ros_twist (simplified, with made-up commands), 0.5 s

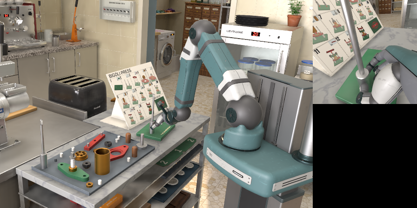R 96 -541 54, 54 -51 -67, -72 -69 -6, 10, tips 12 30 107, 18 65 109, 6 45 63. Base. Camera 809 714 670, -48 -82 -33, -87 49 6

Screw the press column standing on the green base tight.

twist: {linear: {x: 0.001, y: -0.001, z: 0.001}, angular: {x: -0.06, y: -0.06, z: -0.04}}
gripper: {position: 0.000}
thumb: {thumb_x: 0.001, thumb_y: -0.009, thumb_z: 0.009}
index: {index_x: -0.001, index_y: 0.008, index_z: 0.009}
middle: {middle_x: 0.000, middle_y: 0.000, middle_z: 0.000}
cmd_vel: {linear: {x: 0.000, y: 0.000}, angular: {z: -0.002}}
